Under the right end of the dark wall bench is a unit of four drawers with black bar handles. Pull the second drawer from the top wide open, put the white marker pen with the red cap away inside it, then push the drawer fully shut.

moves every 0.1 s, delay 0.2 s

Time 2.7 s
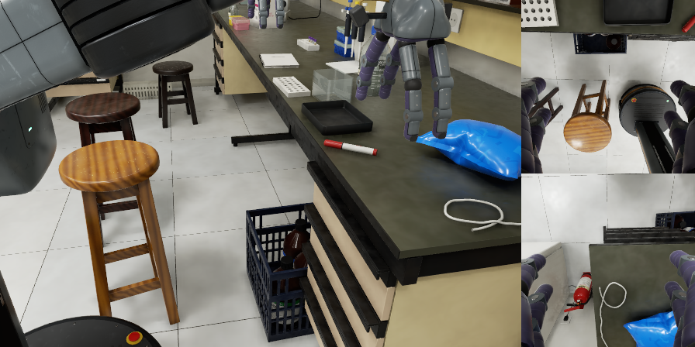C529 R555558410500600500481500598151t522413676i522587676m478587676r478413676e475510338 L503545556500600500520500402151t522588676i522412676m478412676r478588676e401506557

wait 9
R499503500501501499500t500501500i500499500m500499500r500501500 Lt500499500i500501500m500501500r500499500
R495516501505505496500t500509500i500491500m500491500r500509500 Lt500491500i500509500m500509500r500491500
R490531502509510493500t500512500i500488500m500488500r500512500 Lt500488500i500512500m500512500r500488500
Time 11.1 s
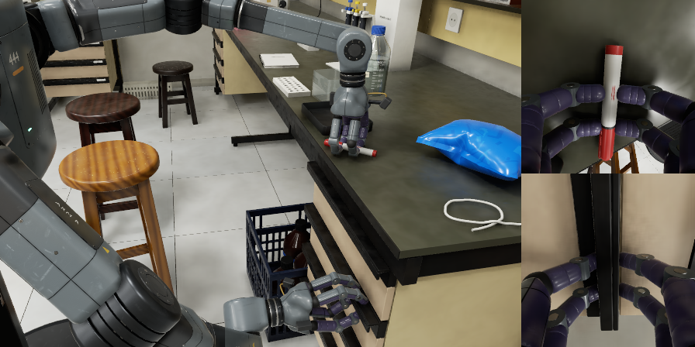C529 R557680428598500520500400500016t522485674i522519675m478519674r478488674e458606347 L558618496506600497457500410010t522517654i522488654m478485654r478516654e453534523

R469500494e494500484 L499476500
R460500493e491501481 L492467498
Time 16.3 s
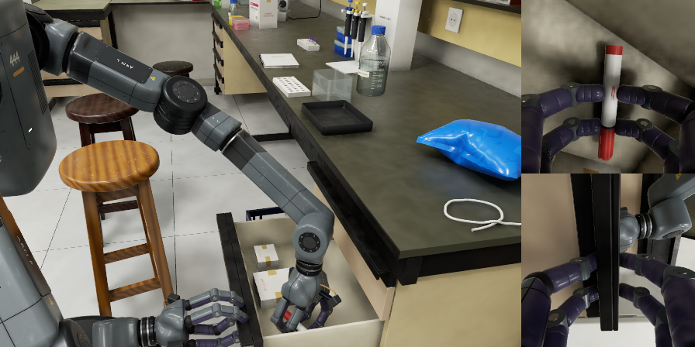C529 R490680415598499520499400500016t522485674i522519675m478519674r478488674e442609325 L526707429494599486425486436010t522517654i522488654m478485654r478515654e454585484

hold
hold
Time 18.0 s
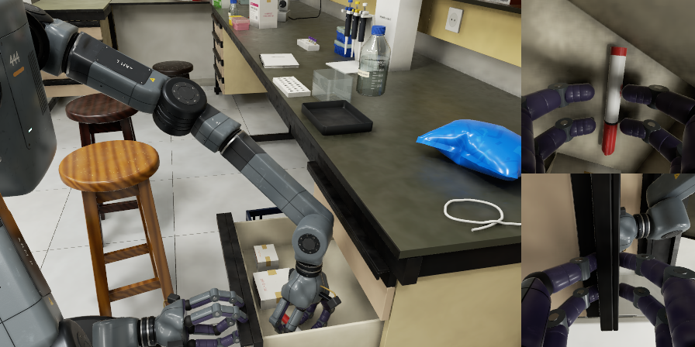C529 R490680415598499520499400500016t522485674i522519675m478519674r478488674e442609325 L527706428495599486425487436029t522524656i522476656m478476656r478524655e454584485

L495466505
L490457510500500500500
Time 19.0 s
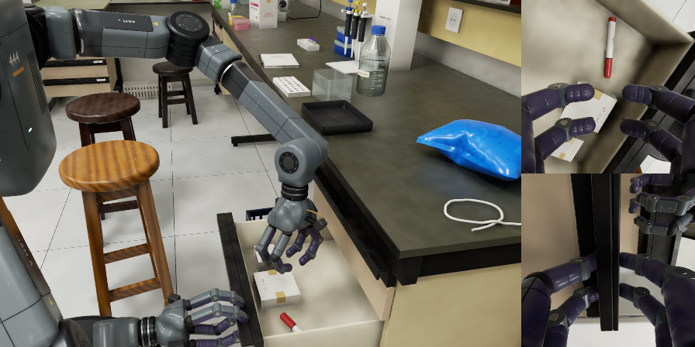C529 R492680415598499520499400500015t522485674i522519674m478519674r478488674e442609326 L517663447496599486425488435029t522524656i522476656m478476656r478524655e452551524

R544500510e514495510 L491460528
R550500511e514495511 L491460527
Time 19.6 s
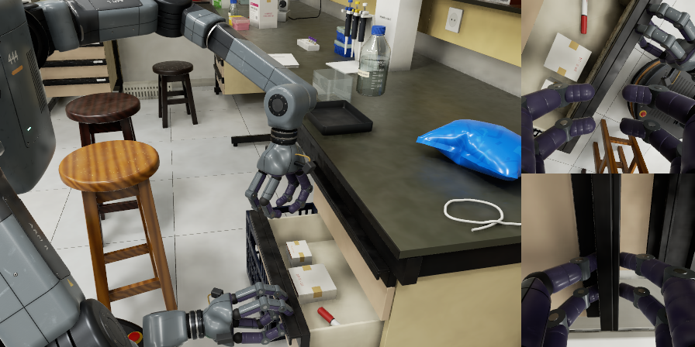C529 R523680422598499520499400500015t522485674i522520675m478519674r478488674e450606333 L512642461495599486425487435029t522524656i522476656m478476656r478524655e443539538

R552500511e514497519
R551500511t500525487i500460477m500461478r500533482 L500500501
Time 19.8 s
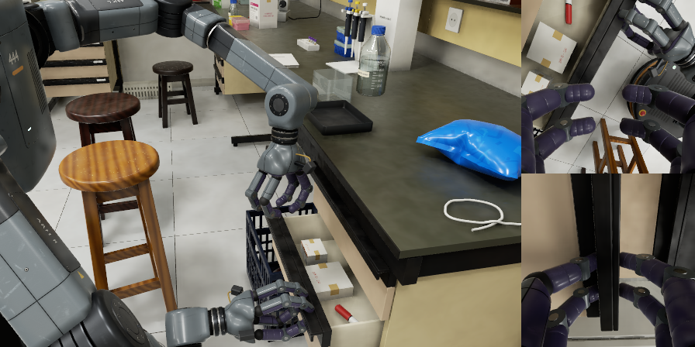C529 R532680423598499520499400500015t522485674i522520675m478520674r478488674e453606336 L512642461495599486425487435029t522524656i522476656m478476656r478524655e443539538

R545500510
R535500508
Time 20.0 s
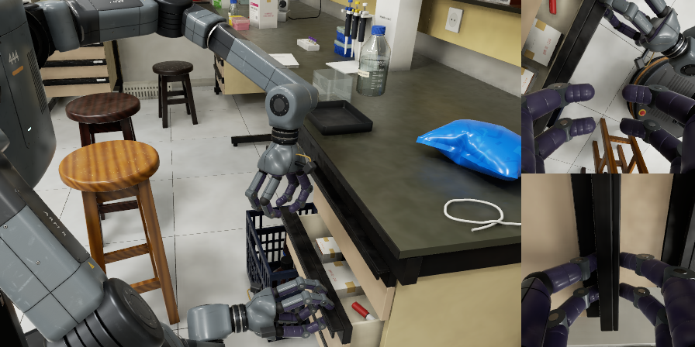C529 R543680426598499520499400500015t522485674i522520674m478519674r478488674e456606341 L512642461495599486425487435029t522524656i522476656m478476656r478524655e443539538

R525500506
R518500504
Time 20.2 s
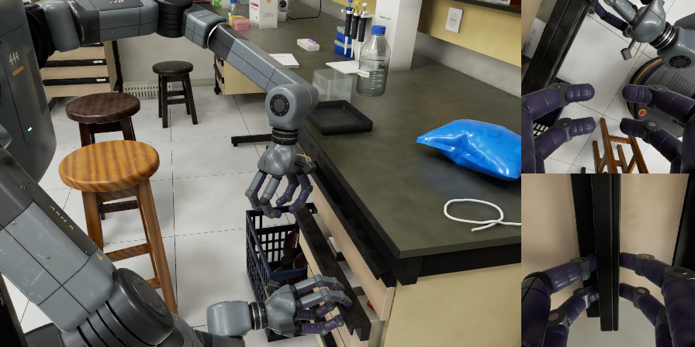C529 R552680427598499520499400500015t522485674i522519674m478519674r478488674e457606345 L512642461494599486425486435029t522524656i522476656m478476656r478524655e443539538

R513500503
R509500502
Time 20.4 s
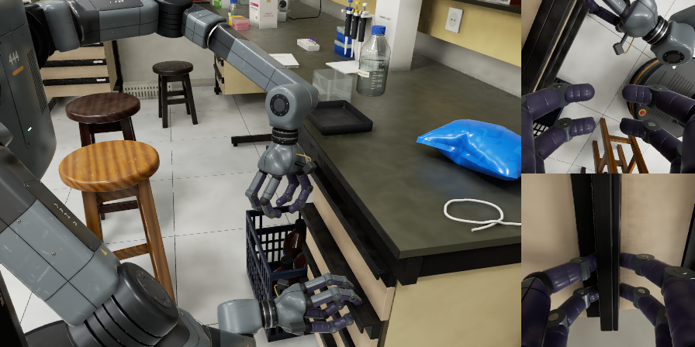C529 R555680428598499520499400500015t522485674i522519674m478519674r478488674e458606347 L512642461494599486425486435029t522524656i522476656m478476656r478524655e443539538

R505500502
R503500501
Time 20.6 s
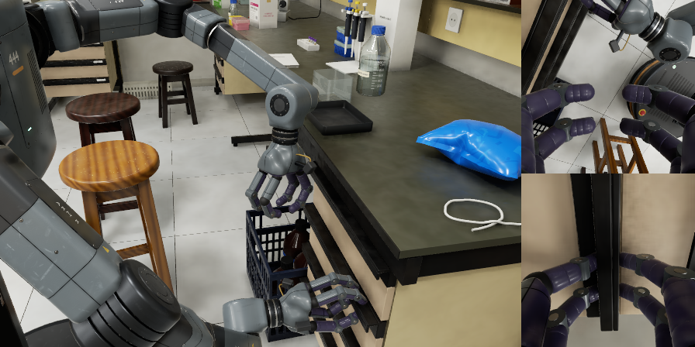C529 R557680428598499520499400500015t522485674i522520674m478519674r478488674e458606348 L512643461494599486425486435029t522524656i522476656m478476656r478524655e443539538

hold
hold
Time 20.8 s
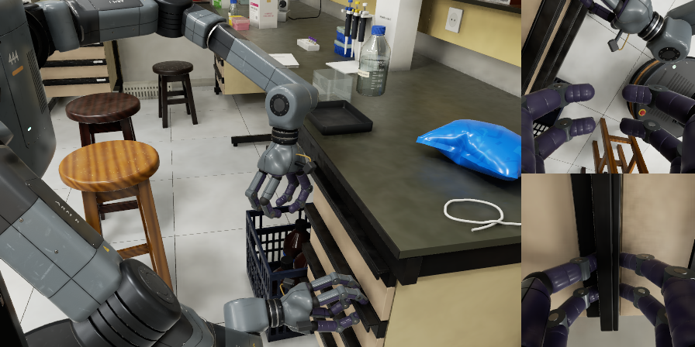C529 R557680428598499520499400500015t522485674i522519674m478519674r478488674e458606348 L512642461494599486425486435029t522524656i522476656m478476656r478524655e443539538

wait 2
L501501500
hold
L501501501
hold
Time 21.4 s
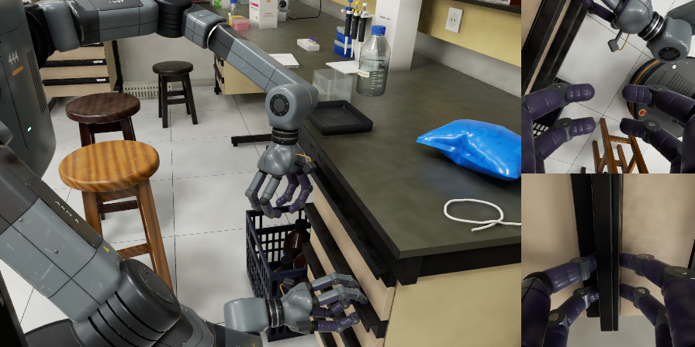C529 R557680428598499520499400500015t522485674i522519674m478519674r478488674e458606348 L512643461494599486425486435029t522524656i522476656m478476656r478524655e443540538

hold
Rt500521490i500465481m500466482r500528486
Rt500509496i500484494m500485494r500512495
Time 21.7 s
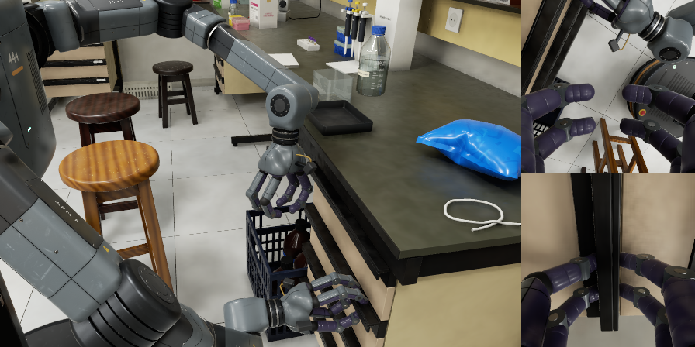C529 R557680428598499520499400500016t522485674i522520675m478520674r478488674e458606348 L512643461494599486425486435029t522524656i522476656m478476656r478524655e443540538

Rt500499500i500500501m500500501r500500501
Rt500498500i500502500m500502500r500498500
Rt500497500i500502500m500502500r500497500
R503499501t500495500i500503499m500503499r500495500
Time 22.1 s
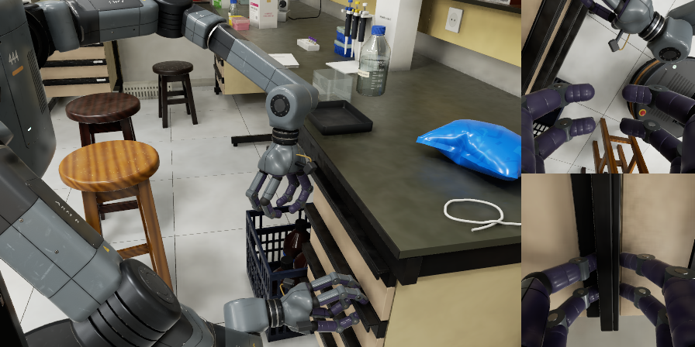C529 R557680428598499520499400500019t522484673i522522675m478522675r478488674e458606348 L512643461494599486425486435029t522524656i522476656m478476656r478524655e443540538

Rt500487502i500509500m500509500r500482502
Rt500483503i500512501m500512501r500478503
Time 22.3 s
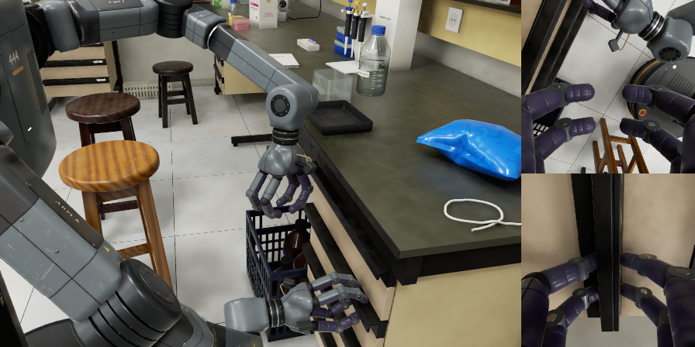C529 R557680428598500520500400500021t522483672i522523674m478523674r478486673e458606348 L512643461494599486425486435029t522524656i522476656m478476656r478524655e443540538

Rt500482504i500512501m500511501r500477503
Rt500485503i500502501m500502501r500481503
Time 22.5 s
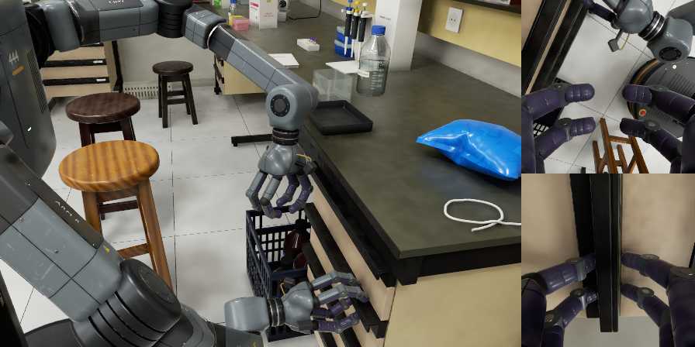C529 R557680429598500520500400500039t522474674i522532675m478532675r478475674e459605348 L512643461494599486425486435029t522524656i522476656m478476656r478524655e443540538

R503501499i500501500m500501500r500488502
R498501498t500505499i500489498m500489498r500509499
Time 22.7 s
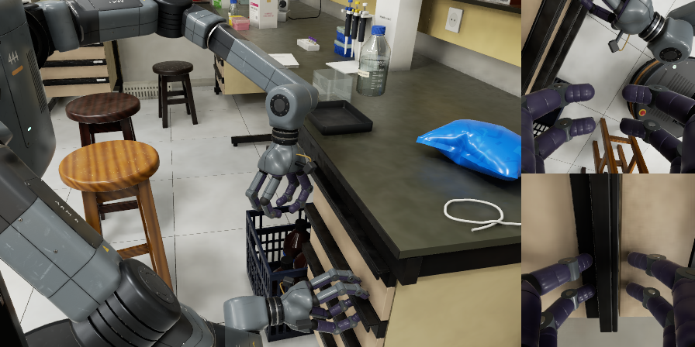C529 R556680429598501520501400500046t522469675i522534676m478534675r478469674e459605348 L512643462494599486425486435029t522524656i522476656m478476656r478524655e443540538

R490501496t500519496i500476493m500476493r500526494e500499496
R475501494t500530490i500463486m500464486r500541485
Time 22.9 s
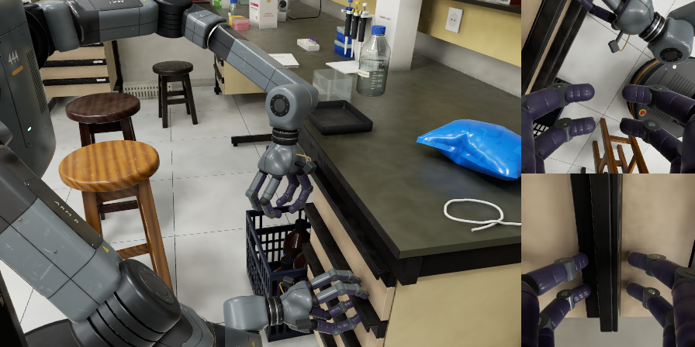C529 R556680428598501520501400500047t522466676i522532675m478532675r478467675e458605347 L512643462494599486425486435029t522524656i522476656m478476656r478524655e443540538

R464499492t500495502i500507503m500507503r500493503
R461500492t500486504i500516505m500516505r500484504
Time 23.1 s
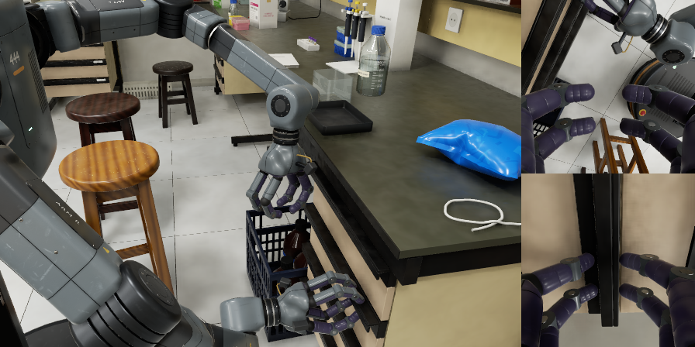C529 R552680428598500520500400500015t522482672i522516671m478516671r478484672e458605345 L513643462494599486425486435029t522524656i522476656m478476656r478524655e443540538

R468500493t500483506i500521507m500521507r500478507
R481500496t500495501m500508502
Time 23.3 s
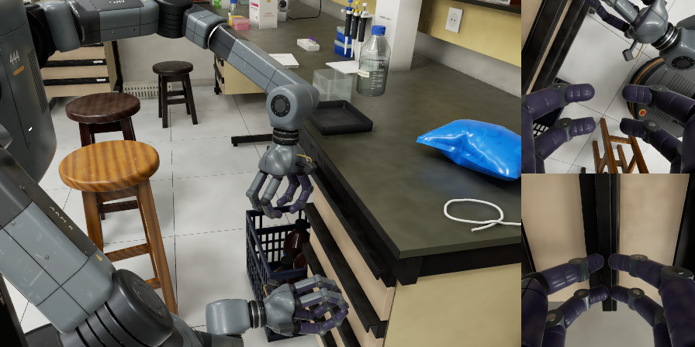C529 R541680425598501520501400500036t522472676i522527675m478527675r478474675e456605340 L512643461494599486425486435029t522524656i522476656m478476656r478524655e443540538

hold
R499500500
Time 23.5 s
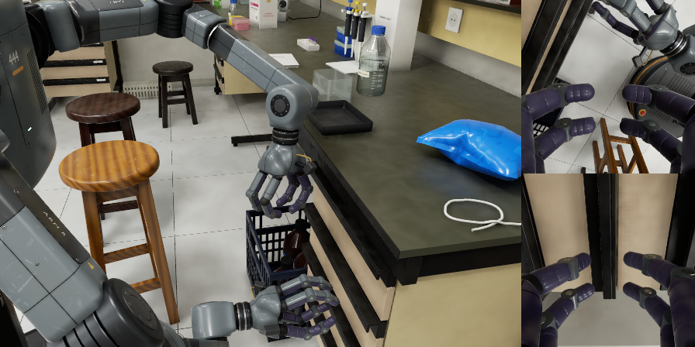C529 R538680425598501520501400500042t522470676i522530676m478530676r478470676e454606338 L512643461494599486425486435029t522524656i522476656m478476656r478524655e443540538

hold
hold
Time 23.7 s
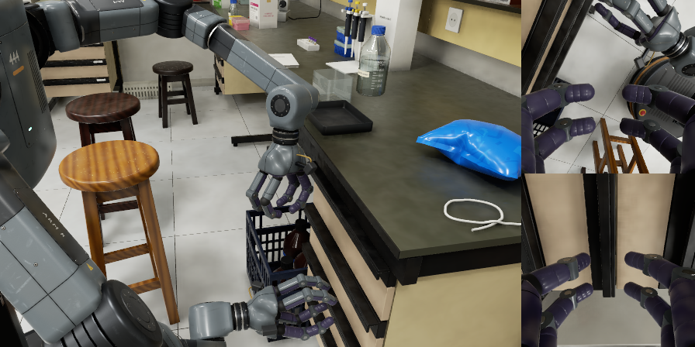C529 R538680425598500520500400500042t522470676i522530676m478531676r478470676e454606338 L512643462494599486425486435029t522524656i522476656m478476656r478524655e443540538

hold
hold
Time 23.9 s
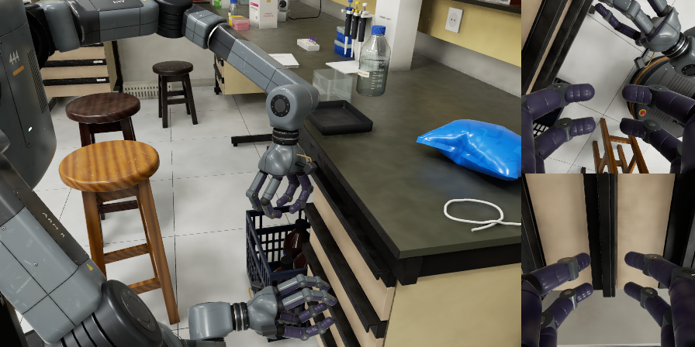C529 R538680425598500520500400500042t522470676i522530676m478531676r478470676e454606338 L512643461494599486425486435029t522524656i522476656m478476656r478524655e443540538

hold
hold
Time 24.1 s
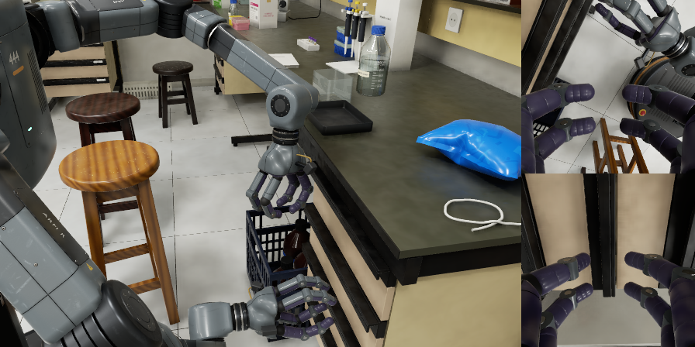C529 R538680425598500520500400500042t522470676i522530676m478531676r478470676e454606338 L512643461494599486425486435029t522524656i522476656m478476656r478524655e443540538

hold
hold
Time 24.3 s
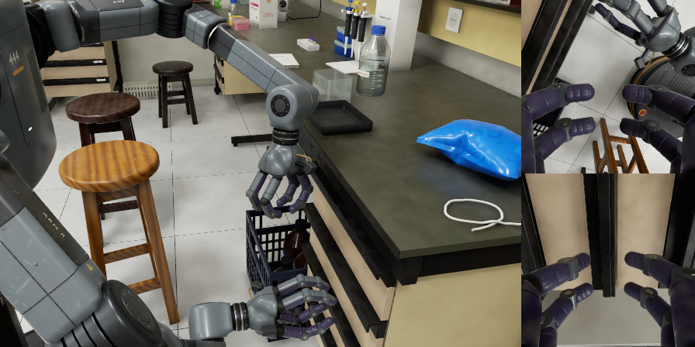C529 R538680425598500520500400500042t522470676i522530676m478531676r478470676e454606338 L512643461494599486425486435029t522524656i522476656m478476656r478524655e443540538

hold
hold
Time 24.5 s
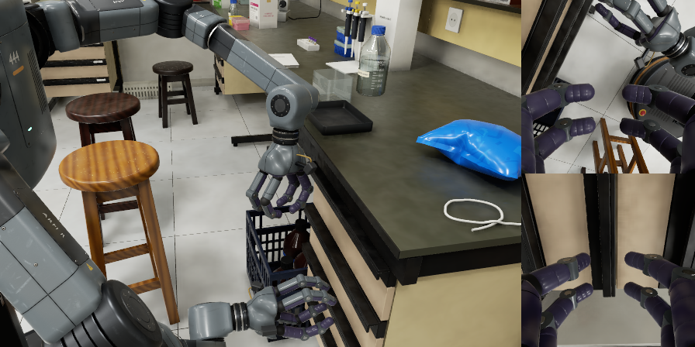C529 R538680425598500520500400500042t522470676i522530676m478531676r478470676e454606338 L512643461494599486425486435029t522524656i522476656m478476656r478524655e443540538

done
